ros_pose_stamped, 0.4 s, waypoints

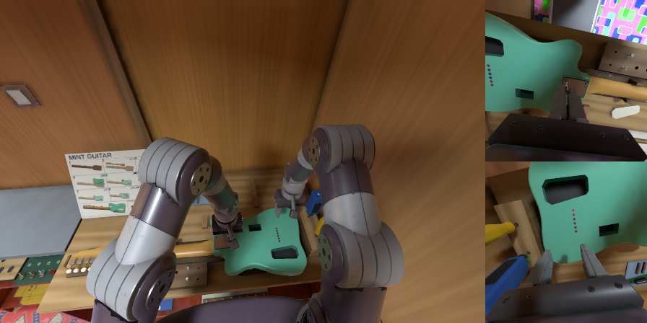R 436 -217 161, 1 0 -100, 0 100 0, 54. L 368 4 145, 0 -1 -100, 0 100 -1, 8. Base. Camera 24 -9 848, 71 -7 -70, -10 -99 0
right_pose: {position: {x: 0.4358, y: -0.2168, z: 0.1608}, orientation: {x: 0.000, y: 1.000, z: 0.000, w: 0.005}}
right_gripper: {position: 0.0538}
left_pose: {position: {x: 0.3679, y: 0.0040, z: 0.1449}, orientation: {x: 0.000, y: 1.000, z: -0.003, w: 0.002}}
left_gripper: {position: 0.0079}
base: {forward: 0.0000, left: 0.0000, turn_left: 0.000}

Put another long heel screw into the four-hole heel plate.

right_pose: {position: {x: 0.4359, y: -0.2168, z: 0.1607}, orientation: {x: 0.000, y: 1.000, z: 0.000, w: 0.005}}
left_pose: {position: {x: 0.3686, y: 0.0041, z: 0.1407}, orientation: {x: 0.000, y: 1.000, z: -0.003, w: 0.002}}
left_gripper: {position: 0.0000}
base: {forward: -0.0002, left: -0.0001, turn_left: 0.000}
